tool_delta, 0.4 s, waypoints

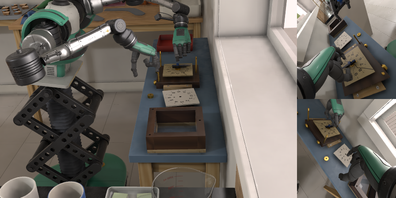R -44 557 1277, 1 100 -1, 94 0 34, 47, tips 15 4 123, 15 89 124, 7 44 74, -10 40 66, -21 39 59. L 90 611 1506, 0 100 0, 10 0 100, 21, tips 17 -22 107, 17 -72 108, 6 -43 74, -10 -40 66, -22 -39 59. Base. Camera 1552, -3 47 88, 100 7 0

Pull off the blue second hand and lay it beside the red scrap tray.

R496498500500501500499t500500500i500500500m500501499r500500500l500500500 L499496500501500500501t499500499i500500500m500500499r500500500l500500500 B500498500
